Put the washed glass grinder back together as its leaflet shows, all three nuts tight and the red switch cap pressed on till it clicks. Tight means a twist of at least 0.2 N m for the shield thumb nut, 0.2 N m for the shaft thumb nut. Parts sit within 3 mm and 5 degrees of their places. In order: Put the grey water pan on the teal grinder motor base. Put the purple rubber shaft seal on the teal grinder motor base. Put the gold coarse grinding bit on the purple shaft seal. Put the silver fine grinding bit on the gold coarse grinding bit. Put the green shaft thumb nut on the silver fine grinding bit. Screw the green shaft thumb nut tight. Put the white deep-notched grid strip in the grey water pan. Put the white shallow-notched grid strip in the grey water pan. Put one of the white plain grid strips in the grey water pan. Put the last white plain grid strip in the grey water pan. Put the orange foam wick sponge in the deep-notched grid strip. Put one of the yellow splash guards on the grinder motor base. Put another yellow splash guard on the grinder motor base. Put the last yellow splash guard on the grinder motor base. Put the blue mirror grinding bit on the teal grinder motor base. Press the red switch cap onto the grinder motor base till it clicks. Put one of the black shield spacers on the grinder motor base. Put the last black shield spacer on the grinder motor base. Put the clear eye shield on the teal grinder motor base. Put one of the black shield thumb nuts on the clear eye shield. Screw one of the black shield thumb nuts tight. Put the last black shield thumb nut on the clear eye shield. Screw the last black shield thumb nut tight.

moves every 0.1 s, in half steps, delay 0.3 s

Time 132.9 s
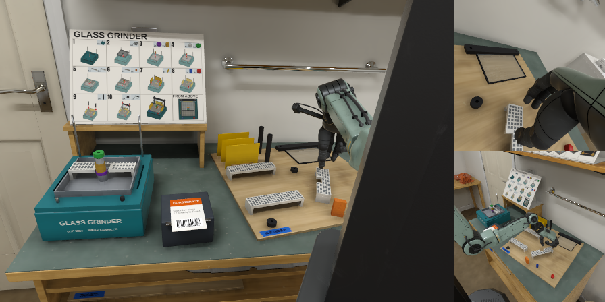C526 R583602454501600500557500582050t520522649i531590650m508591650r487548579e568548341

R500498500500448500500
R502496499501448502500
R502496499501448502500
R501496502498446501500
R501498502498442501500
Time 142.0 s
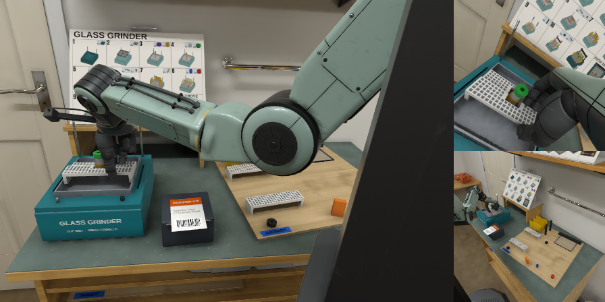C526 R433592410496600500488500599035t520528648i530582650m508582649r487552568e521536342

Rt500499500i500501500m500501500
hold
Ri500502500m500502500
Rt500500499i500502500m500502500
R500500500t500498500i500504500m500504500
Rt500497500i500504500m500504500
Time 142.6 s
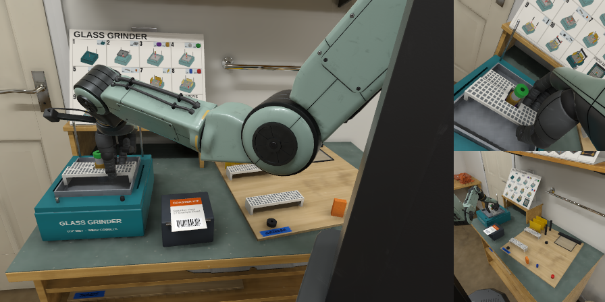C526 R433592410496600500488499599038t520526648i530583650m508583649r487552568e521536342

Rt500498500i500504500m500504500
Rt501500500m500503501
R500498500t500501500
R500490500
R500482500i500499500m500499500
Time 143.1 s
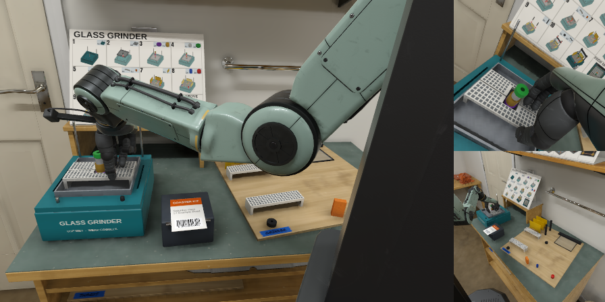C526 R433592410496600500488500599045t520523648i531588650m508588649r487552568e521536342

R500476500i500501500m500499500r500498505
R500478500i500501500r500497508
R500488500t500499500i500501500r500497508
Rm500501500r500499506
Rr500500504
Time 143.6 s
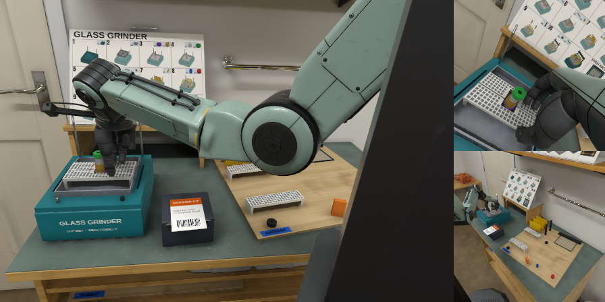C526 R433588410496600500488500599045t520524648i531588650m508588650r487550571e521536342

hold
Rt500499501i500501501m500499500
Rt499492502i498509502m499489494
Rt499480502i495522502m498471476
Rt500474500i494530499m499469457
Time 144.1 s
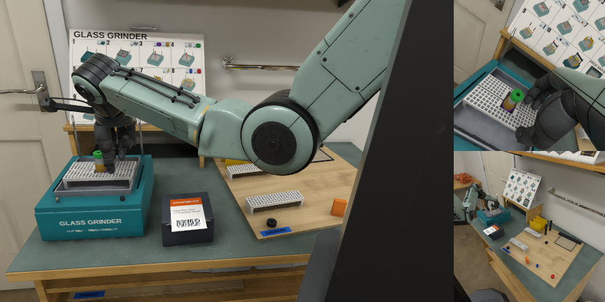C526 R433587410496600500488500599046t520524648i531589650m508589650r487549579e521536342

Rt501474498i494525497m501478452r500500501
Rt501481497i494514496m501491470
Rt500490498i495505498m501498484
Rm500499493
hold
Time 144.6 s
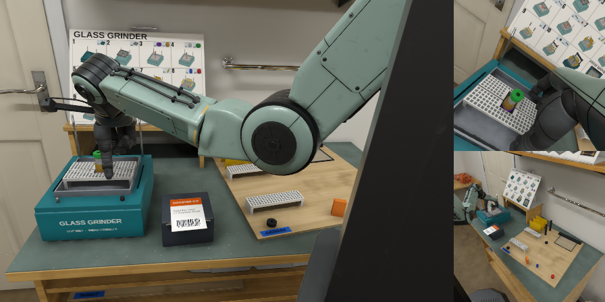C526 R433587410496600500488500599075t520493649i524622650m507554600r487549580e521536342

R504494502t500503501i500495501
R511482505498498501500t500506501i500491501
R527476511t500509501i500490501
R547480524501498502500t500510500i500491500
R565490533501498502500t500510500i500490500
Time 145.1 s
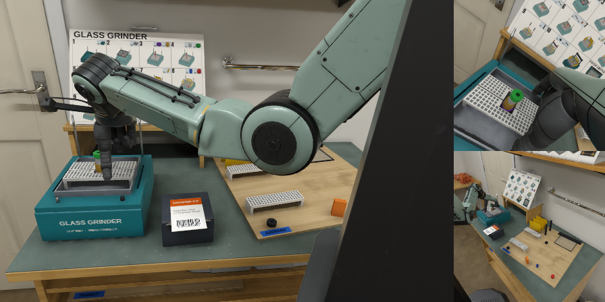C526 R434586410496600500488500599079t520488648i520621650m508552590r487549580e522536343

R583500541499496503500t500511500i500489500
R590504546501496504500t500511500i500489500
R597508549t500511500i500490500
R598510550501498502500t500511500i500490500
R597512549501496504500t500510500i500495500
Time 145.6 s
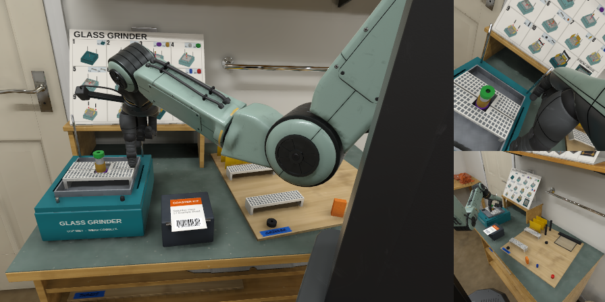C526 R451583419493600499485500599054t520505649i520604650m507552590r487549580e535542342

R600512549501496504500t500509500i500495500
R600512549501498502500t500503500i500496500
R598510550501498502500t500503500
R598510550502496503500i500497500r500500499
R598512550502496503500t500499500i500499500r500499500
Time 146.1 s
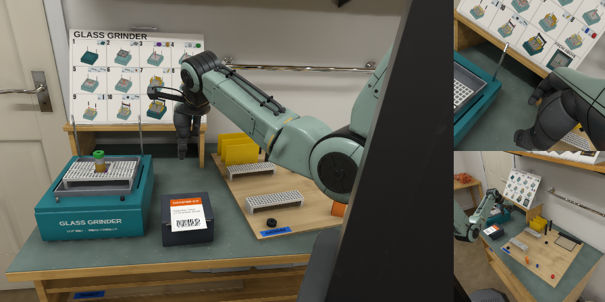C526 R478586433490599499482499598033t520520649i520593650m508552590r487549580e550546340

R600512549502498503500t500501500i500498500r500499500
R600510549502498503500i499500500
R599512547501496502500
R597512549501496502500r500501500
R596514551502498503500
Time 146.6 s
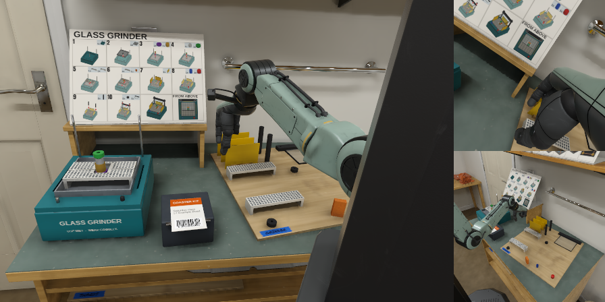C526 R502588446486599500479497598031t520521649i520590650m508552590r487548580e558547340

R594520548502498503500
R588528542501498502500
R576536539501498502500
R556548527
R535552517
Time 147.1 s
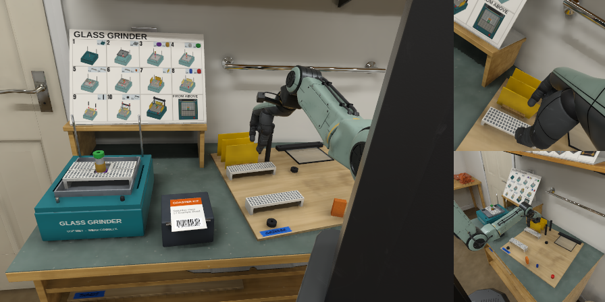C526 R532593461483598500475495597030t520522649i519590650m508552590r487549580e565546348

R514546507502500499500
R504530502
R500514500
hold
R499500498
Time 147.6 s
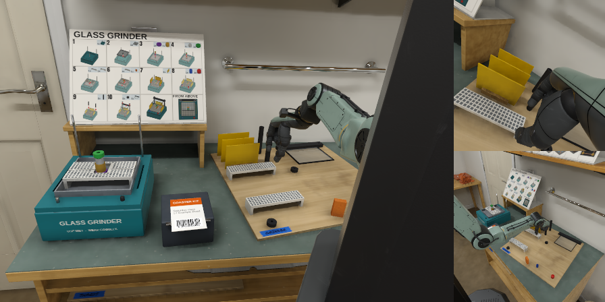C526 R543606466482598500474495596030t520522649i519590650m508552590r487549580e567545353

hold
R499508498
R499526498
R499538498
R500536500
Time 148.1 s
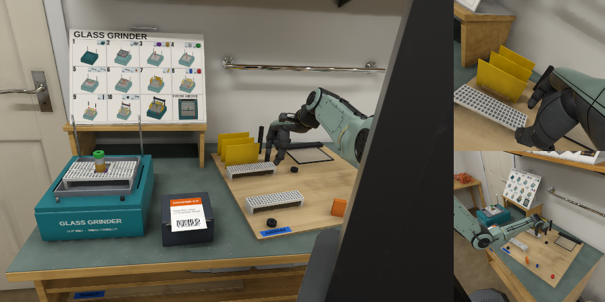C526 R543607466482598501474495596030t520522649i519590650m508552590r487549580e567545352

R500528500t500503500i500497500
Rt499505500i500495500
Ri500495500
Rt500505500i500495500
Rt500504500i500495500
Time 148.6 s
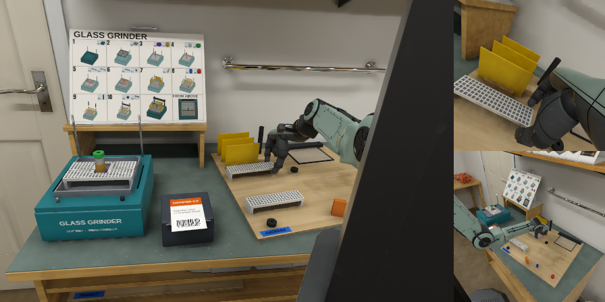C526 R543615466482598501474495596029t520523649i519590650m508552590r487549580e567544354

Rt500504500i500494500
Rt500502499i500497499
Rt501507498i501493498m500501498r500500498
Rt501512497i502489497m500500496r500500496
Rt501513497i502488497
Rm500500496r500500496
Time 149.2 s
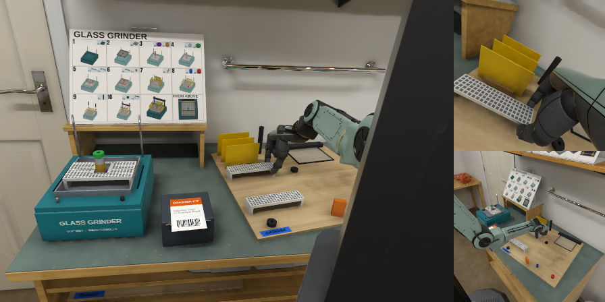C526 R543615466482598501474495596021t519528649i520584650m508552589r487549580e567544354

Rm500500496r500500497
Rt501512498r500500497
R501500494m500500496r500500497
R506500484
R508500476m500500496r500501497
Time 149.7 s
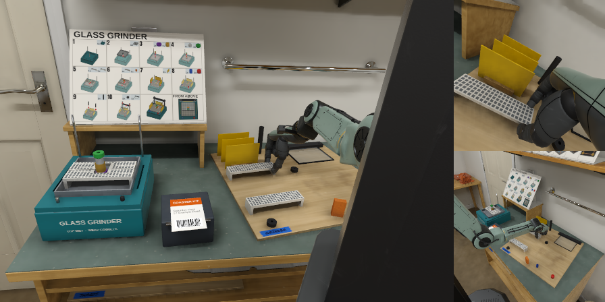C526 R543615466482598501474495596019t520529648i520583649m508552583r487549574e567544354

R507498474
R507500474m500501497r500501497
R508498476
R507500481m500501498r500501498
R502500492
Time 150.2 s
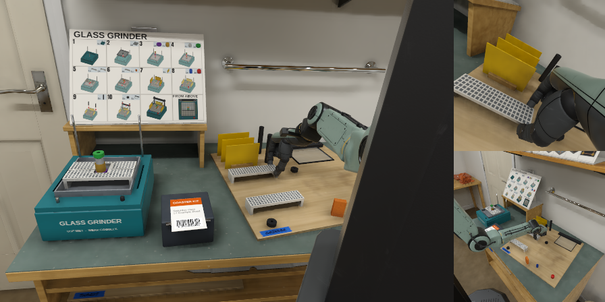C526 R544615460482598501474494596019t520529648i520583649m508553578r487550570e568546347

hold
R500500500
hold
Rt501507499i501494499
Rt500501500i500499500
Rt500499500i500501500
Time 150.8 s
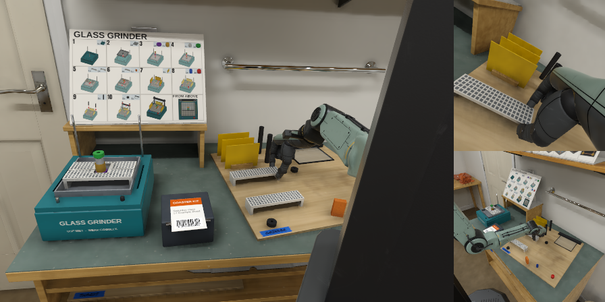C526 R545615458482598501474495596020t520529648i520583649m508554576r487551568e568547344

hold
Rt500499500i500501500
Rt500499500i500501500
Rt500496500i500504500
hold
Rt500496500m500499504r500499503
Rm500498508r500499506
R500494500i499501500m500498509r500497508
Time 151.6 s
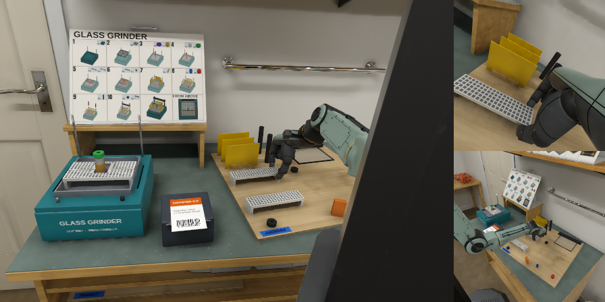C526 R545615458482598501474495596026t519525649i520587650m508554576r487551568e568547345

R500482500m500500507r500499507
R498468494m500501506r500499506
R492458484m500500503
R486458476m500500503
R486466471m500501502
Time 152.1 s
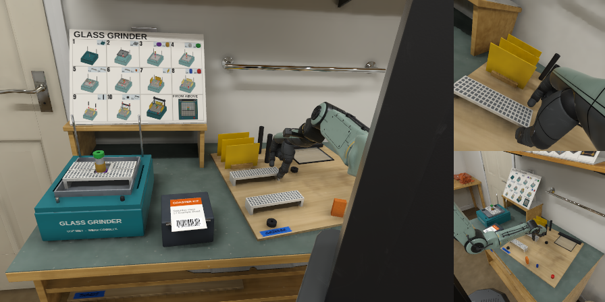C526 R545612458482598501474495596029t519522649i519589650m508552586r487548577e568547343

R486478476
R492490488
hold
R501500502
hold
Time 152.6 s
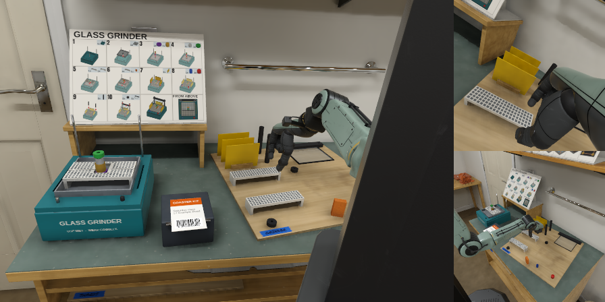C526 R542603451482598501474494596030t519522649i519590650m508552590r487548579e567549337

Rt500499500i500502500
Rt500493501i501510502m499500509
Rt500481502i503520502m498513536
Rt500471500i507528500m498547555
Rt501476499i507523498m500562548
